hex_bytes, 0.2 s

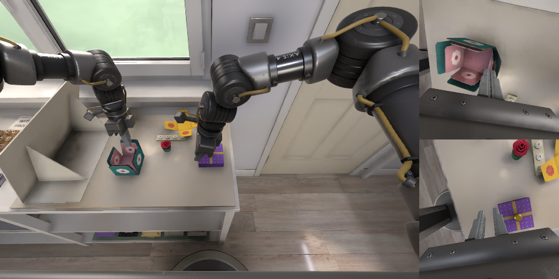R -38 471 329, -28 96 1, 1 -1 100, 18. L -313 518 417, 0 98 -21, -2 21 98, 0. Base. Head 0 50. Camera 601, 0 77 64, 100 0 0

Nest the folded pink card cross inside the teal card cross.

800800800800800800D718037FC830800800800FFF800800800800800
